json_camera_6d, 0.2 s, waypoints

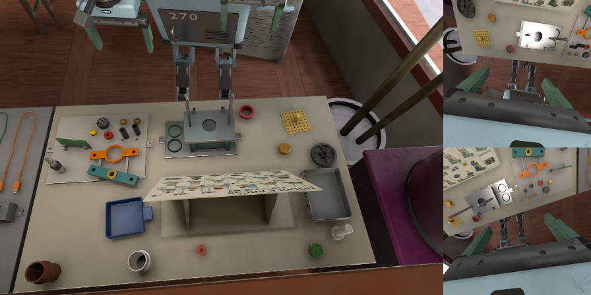R -230 -243 637, -4 44 90, -100 -5 -2, 110. L 67 -298 661, -4 44 90, -100 -5 -2, 110. Base. Camera 866, 4 -44 -90
{"right": {"position": [-0.230, -0.243, 0.637], "rotation": [-0.036, 0.897, -0.441, -0.999, -0.049, -0.018], "gripper": 0.110}, "left": {"position": [0.067, -0.298, 0.661], "rotation": [-0.036, 0.897, -0.441, -0.999, -0.049, -0.019], "gripper": 0.110}, "base": [0.000, 0.000, 0.000]}

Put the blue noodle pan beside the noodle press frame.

{"right": {"position": [-0.230, -0.243, 0.637], "rotation": [-0.036, 0.897, -0.441, -0.999, -0.049, -0.018], "gripper": 0.110}, "left": {"position": [0.066, -0.299, 0.660], "rotation": [-0.036, 0.897, -0.441, -0.999, -0.049, -0.019], "gripper": 0.110}, "base": [-0.001, -0.007, 0.044]}
